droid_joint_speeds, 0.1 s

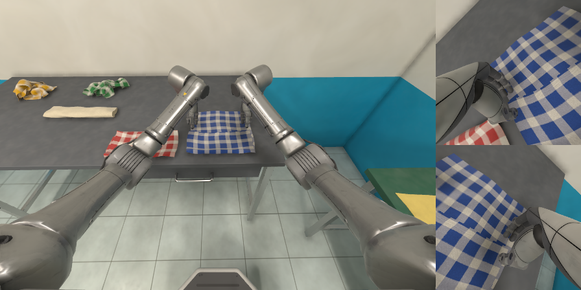R joints 54 13 -24 70 27 -98 32, 748 -127 855, -36 -1 -93, 93 2 -36, 35, tips 14 25 134, 25 77 135, 6 77 135, -12 77 131. L joints 54 12 -26 71 27 -98 36, 743 112 853, -36 0 -93, -93 -1 36, 34, tips 14 -26 134, 25 -76 135, 7 -76 135, -11 -77 132. Torso joints 690. Base. Head 0 48. Camera 137 0 1387, 66 0 -75, 0 -100 0

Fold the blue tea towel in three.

[-0.04, 0.04, 0.04, 0.34, -0.09, -0.11, 0.06, 0.60, -0.011, -0.034, 0.000, 0.000, 0.035, 0.000, 0.000, 0.035, 0.000, 0.000, 0.035, 0.000, -0.04, 0.04, 0.04, 0.33, -0.09, -0.11, 0.06, 0.62, -0.011, 0.034, -0.001, 0.000, -0.037, 0.000, 0.000, -0.037, 0.000, 0.000, -0.025, 0.000, 0.001, 0.000, 0.000, 0.00, 0.00, 0.00]
